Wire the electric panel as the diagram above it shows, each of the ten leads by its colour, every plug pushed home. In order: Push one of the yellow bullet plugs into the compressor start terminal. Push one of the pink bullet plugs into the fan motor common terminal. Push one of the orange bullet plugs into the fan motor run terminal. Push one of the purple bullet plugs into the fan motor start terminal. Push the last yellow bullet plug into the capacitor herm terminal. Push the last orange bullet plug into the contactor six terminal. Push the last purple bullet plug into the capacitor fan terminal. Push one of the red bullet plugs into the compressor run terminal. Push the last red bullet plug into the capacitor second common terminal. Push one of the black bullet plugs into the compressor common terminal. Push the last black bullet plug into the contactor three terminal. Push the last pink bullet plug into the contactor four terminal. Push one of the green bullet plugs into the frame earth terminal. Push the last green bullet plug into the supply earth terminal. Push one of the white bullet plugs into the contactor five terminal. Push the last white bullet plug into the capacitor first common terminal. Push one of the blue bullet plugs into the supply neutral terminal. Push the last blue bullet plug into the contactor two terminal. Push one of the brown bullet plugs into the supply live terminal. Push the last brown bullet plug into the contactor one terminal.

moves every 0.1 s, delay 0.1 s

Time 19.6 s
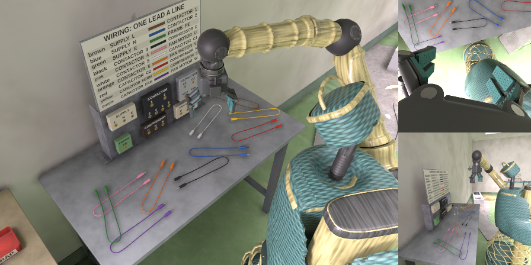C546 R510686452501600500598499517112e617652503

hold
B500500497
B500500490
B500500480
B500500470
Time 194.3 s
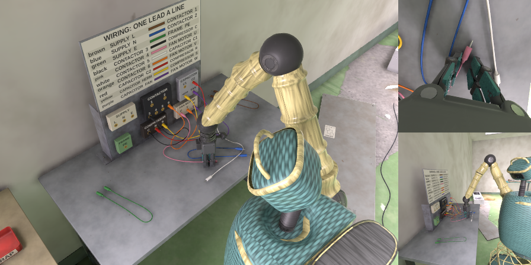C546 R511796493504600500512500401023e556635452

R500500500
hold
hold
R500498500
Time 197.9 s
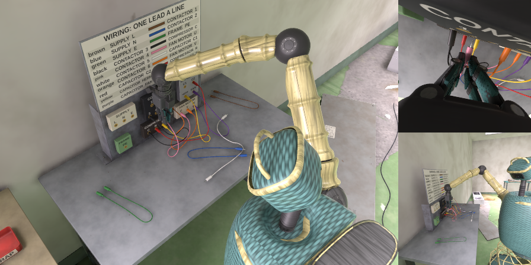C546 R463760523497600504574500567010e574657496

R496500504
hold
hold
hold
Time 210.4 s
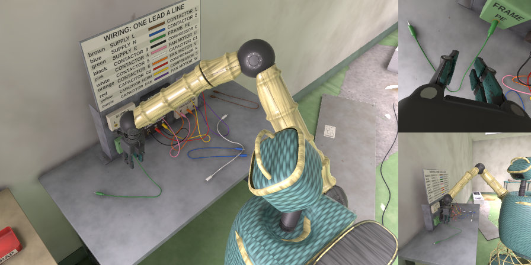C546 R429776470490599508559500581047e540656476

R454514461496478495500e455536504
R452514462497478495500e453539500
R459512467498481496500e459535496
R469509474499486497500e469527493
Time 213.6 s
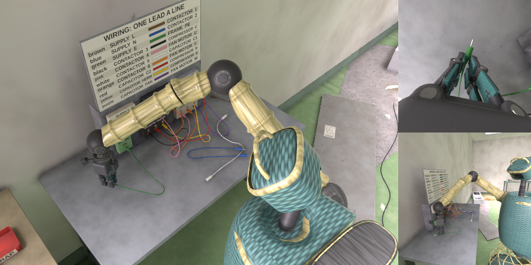C546 R416778459496600502531500595011e526669478

R541462531499516499500
R541462531499516499500
R542462531500515499500e546474505
R542462532500515498500e547476504
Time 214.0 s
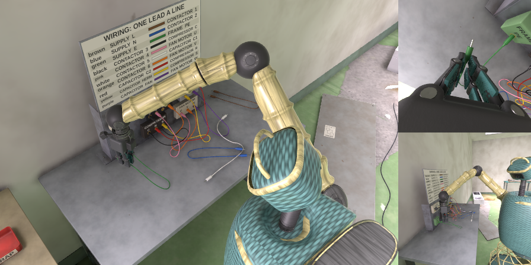C546 R434762472496600502552501585010e547656482

R542462533500516498500e547478502
R539463533500516499500e545480501
R530469535500514499500e534487503
R517478537500512499500e520495505
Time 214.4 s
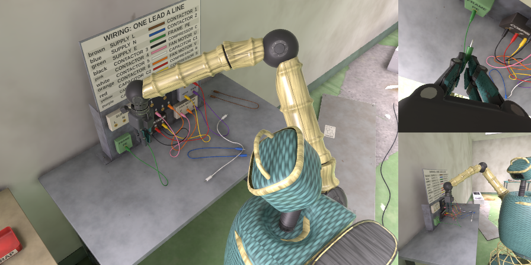C546 R451745489497600502571501570010e565648483

R500493533500507499500e502504506
R489503524e489509506
R489505512e489507503
Re496502500
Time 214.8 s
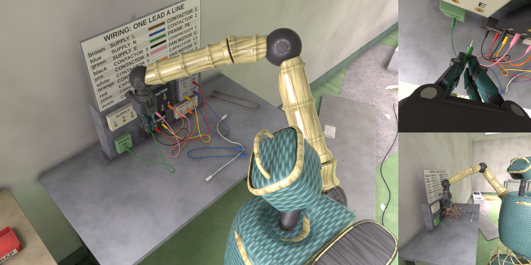C546 R448745497498600502574500567010e564651485

hold
R501500500
R499501500
hold
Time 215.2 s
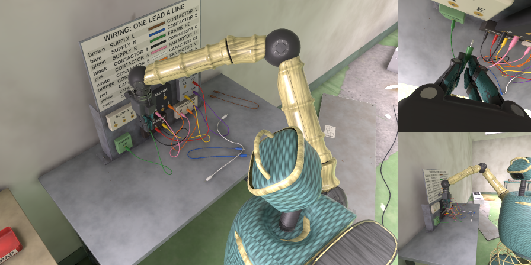C546 R448745497498600502574500567010e564651485

R499499499
R499499499
hold
hold
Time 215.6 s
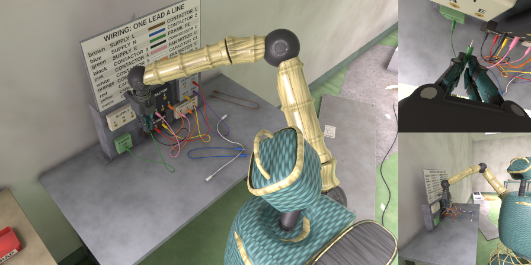C546 R448745497498600502574500567010e564651485

R500500500
hold
hold
R493501505501500501500
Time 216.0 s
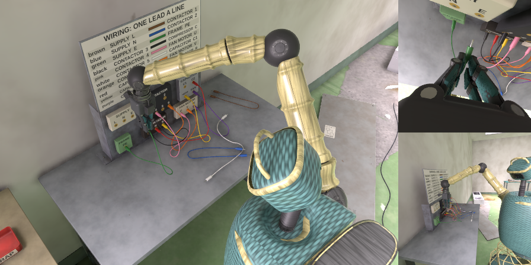C546 R448745497498600502574500567010e564651485

R487502510502500502500
R487503510
R492501509
R494499507
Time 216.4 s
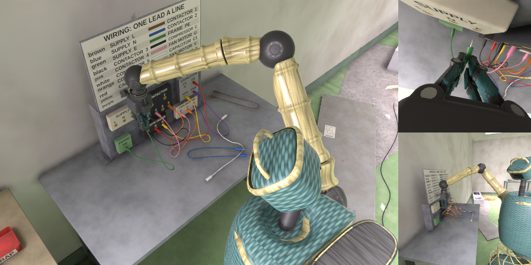C546 R443746501496600504574500567010e560653485

R494499506
R493500506
R494501505e495505504
R497500503
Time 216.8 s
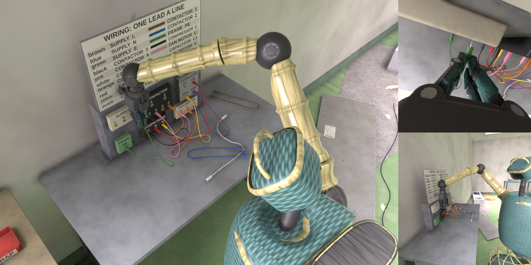C546 R441746504497600504574500567010e558654486

hold
hold
R496499504502500501500
R493498507502500502500
R492498508
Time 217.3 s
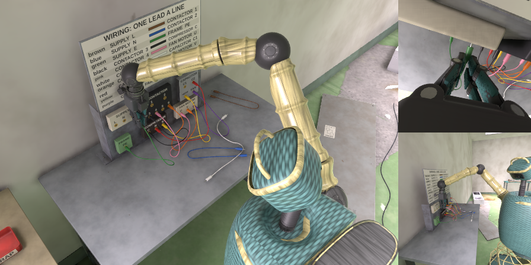C546 R440746505496600505574500567010e557655486

R492498508
R494499506
R495499505502500502500
hold
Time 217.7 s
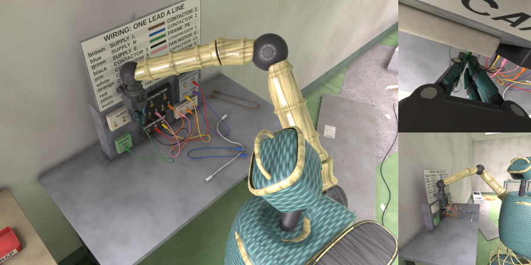C546 R439746506496600504574500567010e556656487

hold
R498499502
R500499499
R501499499
R501499499
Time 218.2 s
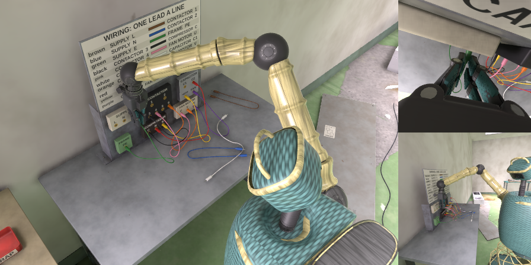C546 R439746506495600505574500567010e557655486

R501499500
hold
R501499500501500500510
hold
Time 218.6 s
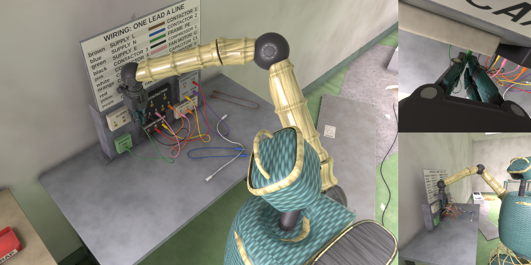C546 R439746506495600506574500567010e557654486

hold
hold
R500498499
R502489496
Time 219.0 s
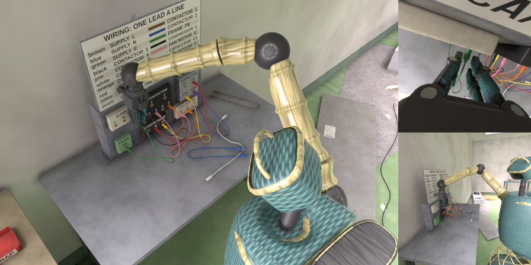C546 R440745505495600506574500567020e557654486

R507480491e511493497
R519480479
R532485472499502500528
R544490482499508500500
